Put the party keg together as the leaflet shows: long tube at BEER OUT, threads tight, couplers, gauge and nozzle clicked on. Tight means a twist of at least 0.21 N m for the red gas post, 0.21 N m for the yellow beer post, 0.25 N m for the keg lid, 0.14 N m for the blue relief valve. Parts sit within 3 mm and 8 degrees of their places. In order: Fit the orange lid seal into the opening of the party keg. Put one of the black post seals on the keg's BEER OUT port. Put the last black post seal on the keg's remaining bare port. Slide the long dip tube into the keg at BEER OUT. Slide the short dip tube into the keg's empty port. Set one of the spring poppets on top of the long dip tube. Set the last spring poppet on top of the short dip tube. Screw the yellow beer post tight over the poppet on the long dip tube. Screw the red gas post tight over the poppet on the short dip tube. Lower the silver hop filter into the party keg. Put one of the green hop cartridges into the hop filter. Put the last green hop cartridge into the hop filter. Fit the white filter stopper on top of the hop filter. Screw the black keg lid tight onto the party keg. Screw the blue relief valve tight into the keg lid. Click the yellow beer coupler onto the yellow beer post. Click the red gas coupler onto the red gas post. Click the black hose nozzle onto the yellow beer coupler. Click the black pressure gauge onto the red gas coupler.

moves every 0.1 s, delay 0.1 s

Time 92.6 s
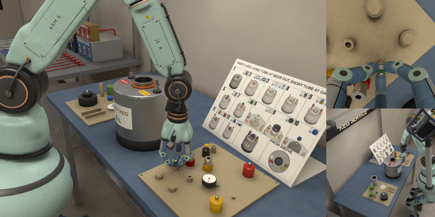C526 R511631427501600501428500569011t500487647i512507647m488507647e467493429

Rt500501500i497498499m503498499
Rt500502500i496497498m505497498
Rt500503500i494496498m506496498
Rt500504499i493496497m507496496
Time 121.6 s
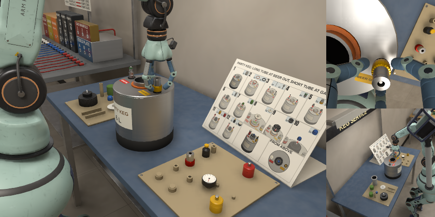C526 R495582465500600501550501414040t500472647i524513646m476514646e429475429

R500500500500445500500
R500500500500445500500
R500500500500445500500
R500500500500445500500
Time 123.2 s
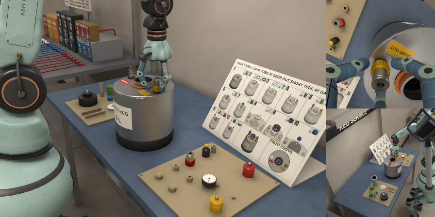C526 R495582465500600501434500575040t500472647i524513646m476514646e429475429

R500500500500479499500
hold
hold
hold
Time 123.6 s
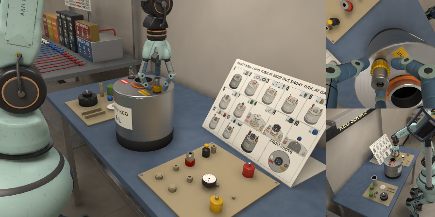C526 R495582465501600501415500553040t500472647i524513646m476514646e429475429

Rt500505500i496498500m504498500
hold
Rt500505500i496498500
Rt500505500i496498500m504498500
Rt500505500i496498500m504498500
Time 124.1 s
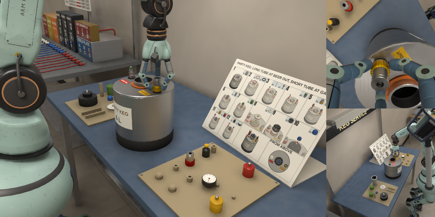C526 R495582465501600501415500553031t500477647i520511646m479512646e429475429

Rt500501500i496498500m504498500
Rt500502499i499500500m501499500
Rt500507497i493496497m506496497
Rt500512495i487493494m512492494
Rt500515493i484491491m516490491
R500500500500512501500t500514494
R500500500500534501500
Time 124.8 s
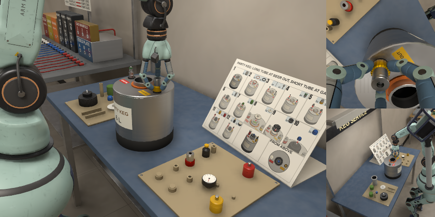C526 R495582465501600501415500553025t500480647i517510646m482511646e429475429

R500500500500550500500m515491492
R500500500500555500500i485491492
R500500500500555500500
R500500500500556501500
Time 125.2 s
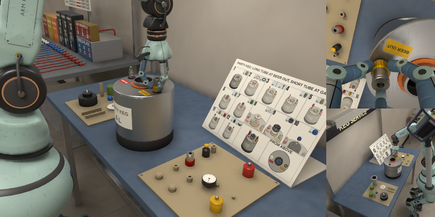C526 R495583465501600501465499594025t500480646i517510646m482511646e429475429

R500500500500555501500
R500500500500555501500
R500500500500555500500
R500500500500555500500
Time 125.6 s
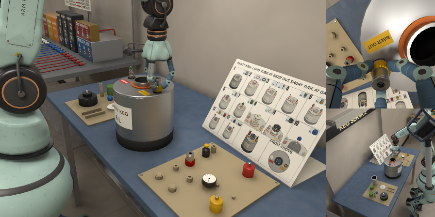C526 R495583465500600501546499589025t500480646i517510646m482511646e429475429

R500500500500555501500
R500500500500555501500
R500500500500555500500
R500500500500555500500
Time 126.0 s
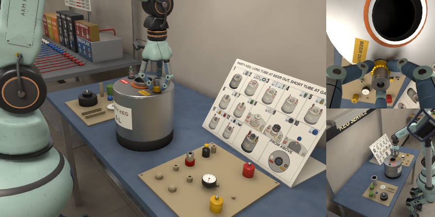C526 R495583465500600501597500525025t500480646i518510646m483511646e430475429

R500500500500555500500
R500500500500555501500
R499500500500554501500m514489492
R500500499500554500500
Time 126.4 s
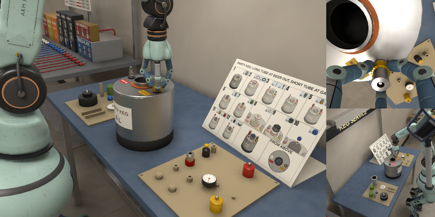C526 R495583465500600501583500445025t500480646i518510646m483511646e430475429

R499500499499555500500
R499500500500555500500
R499500500500554500500
R499500500500555501500
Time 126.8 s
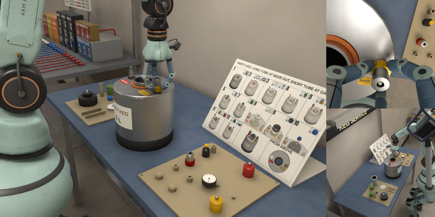C526 R495583465501600501515501401024t500480646i518510646m483511646e429475429

R499500500500555501500
R499500500500556500500
R499500500499542500500
R500500500500519500500i484492491
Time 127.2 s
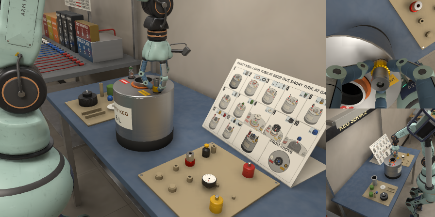C526 R495583465501600501437501423025t500480647i518509646m483511646e429475429

R500500500500505500500
hold
hold
Rt500507497i492496496m507495496
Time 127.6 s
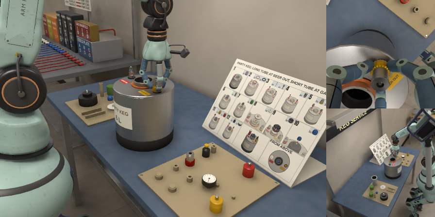C526 R495583465501600501424501435024t500480647i517510646m482510646e429475429

Rt500499500i500499500m501500500
Rt500498500i502501500m498501500
Rt500496500i503502500m497502500
Rt500494500i505503500m494503500
Ri505503500
Rm497502500
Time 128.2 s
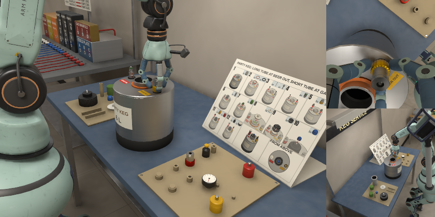C526 R495583465501600501424501434035t500474647i522512646m478513646e429475429

hold
R500500500500488500500
R500500500500466500500
R500500500500451500500
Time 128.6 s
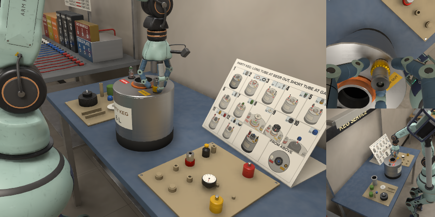C526 R495583465501600501435501424040t500472647i524514646m476514646e429475429

R500500500500447500500
R500500500500446500500
R500500500500445500500
R500500500500445500500
